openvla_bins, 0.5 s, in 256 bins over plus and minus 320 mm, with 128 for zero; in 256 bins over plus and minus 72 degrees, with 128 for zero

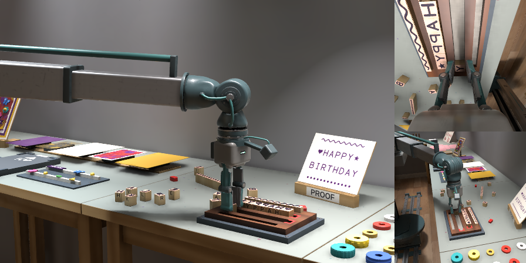R 75 150 1250, 0 99 15, -61 12 -78, 26. Base. Camera 381, 0 -99 -15

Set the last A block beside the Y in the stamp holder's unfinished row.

127 116 133 128 126 128 87 128 128 128
